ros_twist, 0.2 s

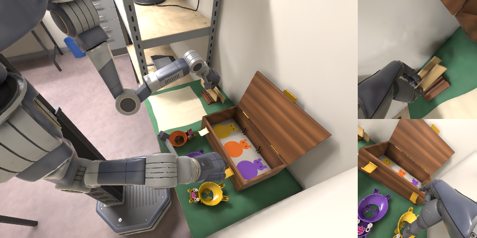R 420 -192 131, 17 4 -99, 96 21 17, 72, tips 15 -12 123, 16 105 124, 6 44 74, -10 40 66, -21 39 60. L 545 252 81, -5 26 -97, -98 -20 0, 0, tips 15 -39 124, 23 -55 125, 5 -53 126, -10 -40 62, -21 -40 55. Base. Camera 305 -369 656, 7 61 -79, 99 -15 -3

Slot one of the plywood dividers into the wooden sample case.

right_twist: {linear: {x: 0.000, y: 0.000, z: 0.000}, angular: {x: 0.00, y: 0.00, z: 0.00}}
right_gripper: {position: 0.072}
right_thumb: {thumb_x: 0.000, thumb_y: 0.000, thumb_z: 0.000}
right_index: {index_x: 0.000, index_y: 0.000, index_z: 0.000}
right_middle: {middle_x: 0.000, middle_y: 0.000, middle_z: 0.000}
right_ring: {ring_x: 0.000, ring_y: 0.000, ring_z: 0.000}
right_little: {little_x: 0.000, little_y: 0.000, little_z: 0.000}
left_twist: {linear: {x: -0.012, y: -0.153, z: 0.157}, angular: {x: 0.00, y: 0.00, z: -0.54}}
left_gripper: {position: 0.000}
left_thumb: {thumb_x: 0.000, thumb_y: 0.000, thumb_z: 0.000}
left_index: {index_x: 0.000, index_y: 0.000, index_z: 0.000}
left_middle: {middle_x: 0.000, middle_y: 0.000, middle_z: 0.000}
left_ring: {ring_x: 0.001, ring_y: 0.000, ring_z: -0.014}
left_little: {little_x: -0.001, little_y: -0.001, little_z: -0.005}
cmd_vel: {linear: {x: 0.000, y: 0.000}, angular: {z: 0.00}}
